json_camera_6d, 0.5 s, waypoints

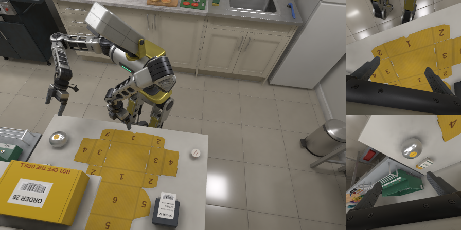R -666 -41 1107, -46 84 30, 78 54 -33, 110. L -277 34 1066, -4 56 83, 77 54 -33, 110. Base. Camera 1118, 4 -56 -83
{"right": {"position": [-0.666, -0.041, 1.107], "rotation": [0.437, -0.080, 0.896, 0.776, 0.538, -0.330], "gripper": 0.110}, "left": {"position": [-0.277, 0.034, 1.066], "rotation": [0.631, -0.630, 0.452, 0.775, 0.539, -0.330], "gripper": 0.110}, "base": [0.000, 0.000, 0.000]}

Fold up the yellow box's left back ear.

{"right": {"position": [-0.667, -0.043, 1.108], "rotation": [0.436, -0.079, 0.896, 0.776, 0.538, -0.330], "gripper": 0.110}, "left": {"position": [-0.278, 0.033, 1.066], "rotation": [0.631, -0.630, 0.453, 0.775, 0.539, -0.331], "gripper": 0.110}, "base": [0.029, 0.000, 0.067]}
